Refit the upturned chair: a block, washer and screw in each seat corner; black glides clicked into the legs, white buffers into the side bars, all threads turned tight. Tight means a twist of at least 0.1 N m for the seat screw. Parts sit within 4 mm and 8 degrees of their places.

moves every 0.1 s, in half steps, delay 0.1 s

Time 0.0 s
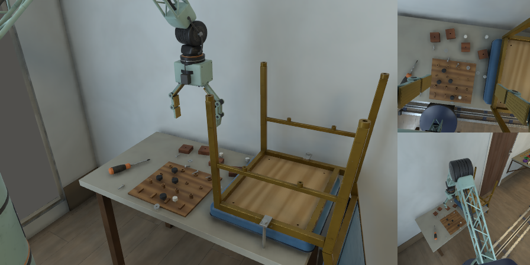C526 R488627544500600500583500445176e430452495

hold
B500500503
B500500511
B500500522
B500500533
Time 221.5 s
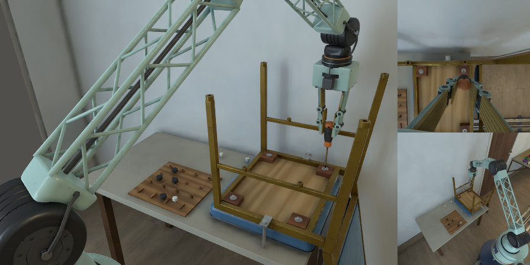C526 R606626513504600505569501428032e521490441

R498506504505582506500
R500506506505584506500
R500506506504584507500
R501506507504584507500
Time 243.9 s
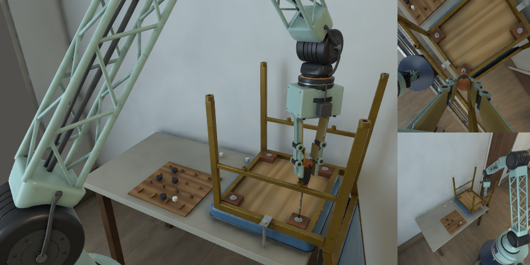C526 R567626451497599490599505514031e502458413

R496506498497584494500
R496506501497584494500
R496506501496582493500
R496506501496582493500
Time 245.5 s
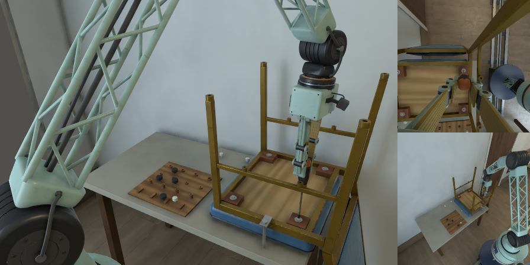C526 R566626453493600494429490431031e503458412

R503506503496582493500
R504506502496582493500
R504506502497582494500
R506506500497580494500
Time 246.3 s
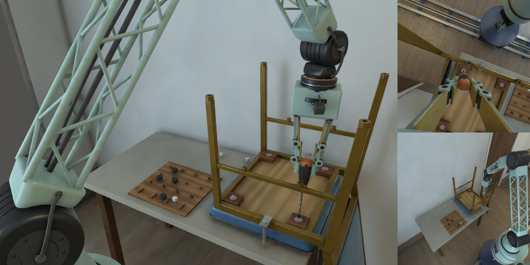C526 R568626454495600495408497538031e503458412

hold
hold
R499500499
R499494499500498500500
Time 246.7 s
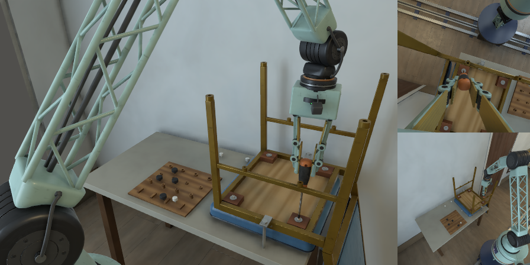C526 R568626454495600495409497540031e503458412

R497490500500488500500
R499492501501474501500
R499496501501458504500
R497498500503444506500
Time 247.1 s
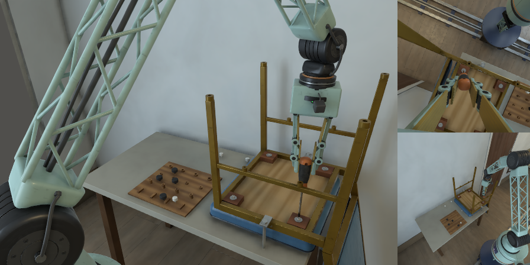C526 R567625454495600496404496527031e501457411

R497500500503434506500
R497500500504426504500
R497500500504422504500
R496498498503420506500
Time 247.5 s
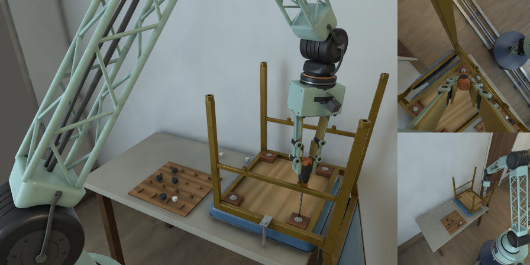C526 R567625454494600495404493474031e502457411

R496498498504422507500
R497500497504422507500
R499500496504420507500
R497500497503418506500
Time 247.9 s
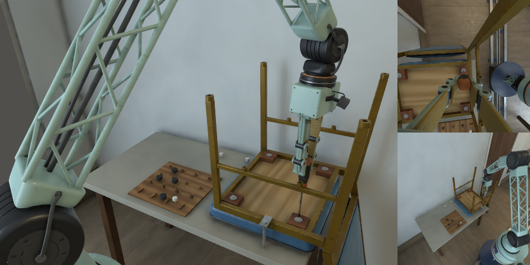C526 R566624453492600494436490424031e502457412

R497498497503416506500
R499498496503416506500
R502500496504418507500
R502500496504418507500
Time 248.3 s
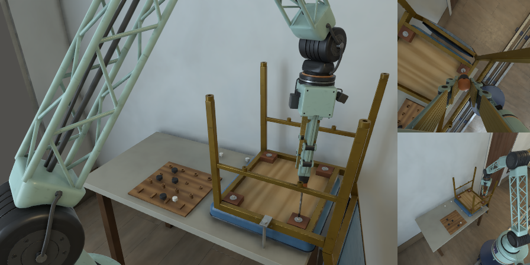C526 R566624452492599491495491401031e502458412

R502500496504418504500
R500498497504416504500
R502498496503416506500
R503500497504416507500
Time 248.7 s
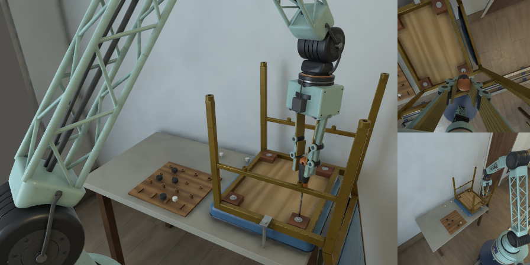C526 R566624452494599490549495413031e501457412

R503500497504418507500
R503500497503420506500
R504500499504422504500
R504500499504422504500
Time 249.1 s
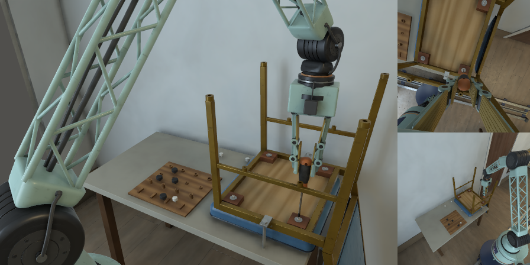C526 R567624451495599489594501466031e501457413

R504498499503422506500
R503500500503420506500
R504500502504420507500
R504500502505422506500
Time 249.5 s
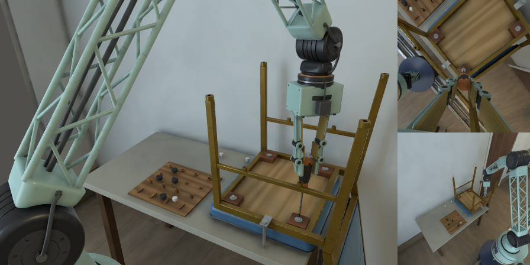C526 R567624451497599490598505518031e501457412

R504500502505422506500
R501500501504420504500
R503500503503420506500
R501502504503422506500
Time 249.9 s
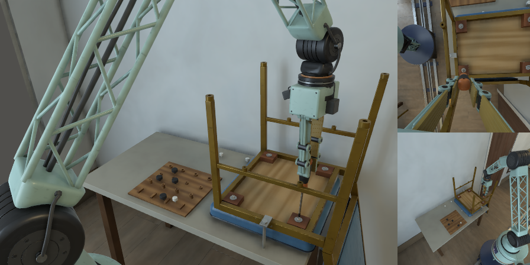C526 R568624451498600492564508577031e501457412

R501504504503430506500
R500508503503458503500
R500512500501490501500
R500510497500524497500
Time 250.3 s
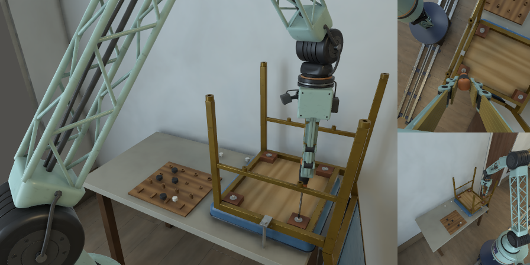C526 R568626452498600493528508596031e501457412

R500506497499550496500
R499506499497566494500
R499506499496576496500
R497506497497578494500
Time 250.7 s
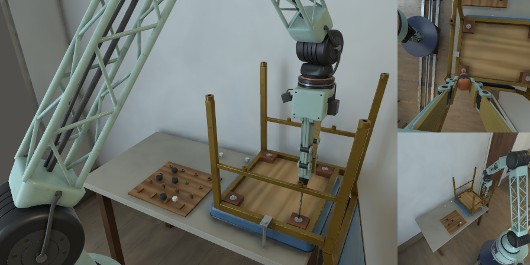C526 R568626452498600491562508578031e501457412

R496506496497580494500
R494506497496580493500
R496506498496580493500
R496506498497580494500
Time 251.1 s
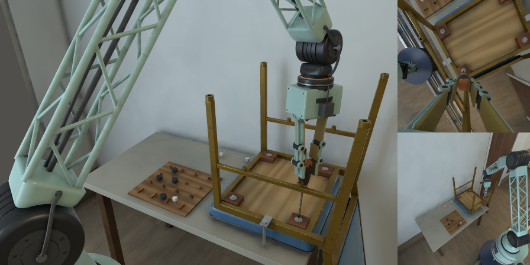C526 R567626451497599490595506529031e501457413

R499506499497582494500
R497506500497584494500
R496506501496584493500
R496506501496582493500
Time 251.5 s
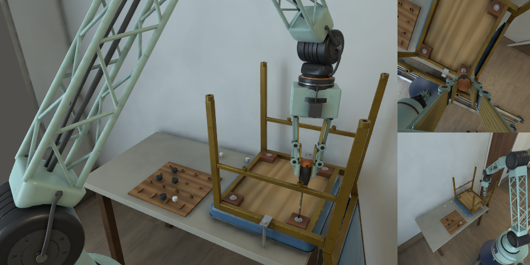C526 R567626451495599490595501468031e502458413

R497506503496584493500
R497506503497584494500
R497506503497584494500
R497506503496584493500
